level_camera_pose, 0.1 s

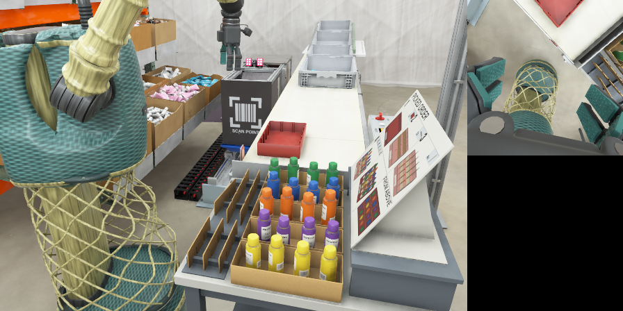R -19 262 1391, -5 100 0, 21 1 -98, 112. Base. Camera 631, -1 41 91, 100 2 0
R495566598495600500521501402112 B500500500

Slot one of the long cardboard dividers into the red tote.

R495567593492600501533503406112
